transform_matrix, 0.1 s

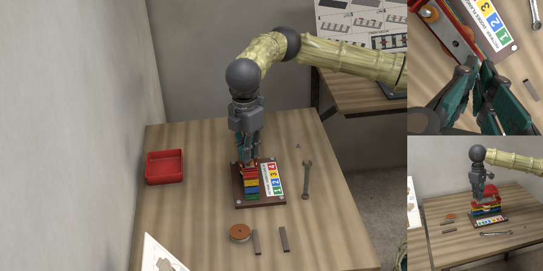R 760 -91 148, 1 1 -100, -42 91 0, 6. Camera 1057 947 951, -14 -82 -56, -96 24 -11
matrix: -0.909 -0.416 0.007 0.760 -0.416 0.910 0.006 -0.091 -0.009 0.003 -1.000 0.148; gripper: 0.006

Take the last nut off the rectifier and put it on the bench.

matrix: -0.889 -0.459 0.007 0.760 -0.459 0.889 0.007 -0.091 -0.009 0.003 -1.000 0.148; gripper: 0.000
